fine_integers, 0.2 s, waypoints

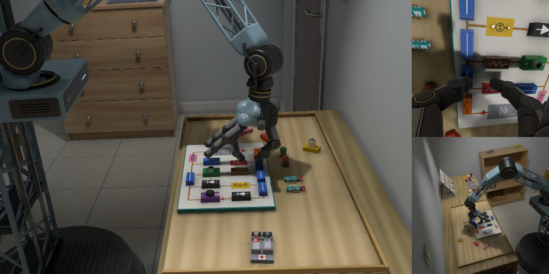R 697 -180 64, -13 0 -99, -99 5 13, 29, tips 0 -25 173, 30 124 158, 0 27 178, -30 124 158. Base. Camera 578 -1379 708, -1 90 -43, 100 -2 -6
69675,-18015,6375,21003,-22037,-1444,2886,0,-2528,17343,3034,12354,15794,0,2687,17804,-3034,12414,15755,0,0,0

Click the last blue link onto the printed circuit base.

69274,-17900,4369,20897,-21938,-1677,3356,0,-2962,17558,3034,12454,15694,0,2729,17799,-3034,12514,15655,-7,0,-3
